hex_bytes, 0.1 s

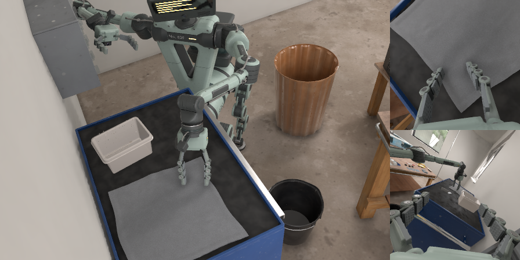R -366 823 1232, 56 7 -83, -77 -33 -55, 116. L -102 964 712, -5 91 -42, -99 0 12, 58. Camera 1947, -8 72 69, 99 11 0

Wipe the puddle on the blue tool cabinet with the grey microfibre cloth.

8008008008008008000008018027FB7FD80A800952
